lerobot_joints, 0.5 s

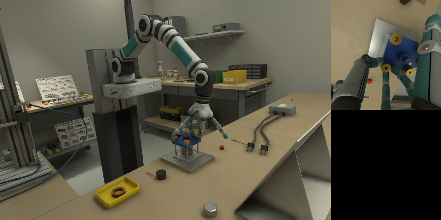R joints 5 52 82 -9 54 -139, 649 -83 116, -13 -11 -99, -76 65 3, 25, tips 0 -20 147, 112 -37 130, 12 17 146, -12 17 147, -113 -37 129. Torso joints 741. Camera 1165 -801 465, -68 70 -25, 73 68 -8
{"j1.pos": 5.1, "j2.pos": 52.0, "j3.pos": 81.6, "j4.pos": -8.7, "j5.pos": 53.6, "j6.pos": -138.9, "grip.pos": 16, "thumb_x.pos": 0.0, "thumb_y.pos": -20.0, "thumb_z.pos": 146.6, "index_x.pos": 111.8, "index_y.pos": -36.6, "index_z.pos": 130.1, "middle_x.pos": 12.4, "middle_y.pos": 16.7, "middle_z.pos": 146.5, "ring_x.pos": -12.1, "ring_y.pos": 17.2, "ring_z.pos": 146.8, "little_x.pos": -112.9, "little_y.pos": -36.9, "little_z.pos": 128.7, "t1.pos": 741.3}

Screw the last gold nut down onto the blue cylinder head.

{"j1.pos": 5.1, "j2.pos": 51.9, "j3.pos": 81.6, "j4.pos": -8.6, "j5.pos": 53.6, "j6.pos": -151.7, "grip.pos": 4, "thumb_x.pos": 0.0, "thumb_y.pos": -12.2, "thumb_z.pos": 143.6, "index_x.pos": 110.6, "index_y.pos": -36.4, "index_z.pos": 131.3, "middle_x.pos": 8.0, "middle_y.pos": 11.7, "middle_z.pos": 144.3, "ring_x.pos": -8.0, "ring_y.pos": 10.9, "ring_z.pos": 143.9, "little_x.pos": -109.9, "little_y.pos": -35.9, "little_z.pos": 131.7, "t1.pos": 741.3}
